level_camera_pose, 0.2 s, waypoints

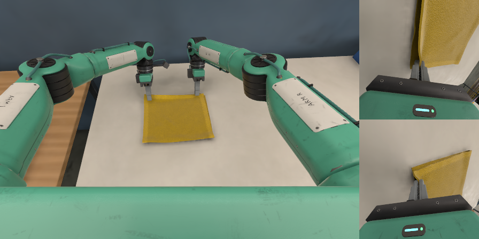R 84 636 558, 3 89 -45, 7 -45 -89, 3. L -142 634 526, 4 89 -45, 7 -45 -89, 3. Base. Head 0 57. Camera 665, 0 84 54, 100 0 0
R521659390503589455507455411003 L464658381504589455507455411003 B500500500 E500500

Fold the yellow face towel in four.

R521659389503589455507455411005 L464658381504589455507455411001
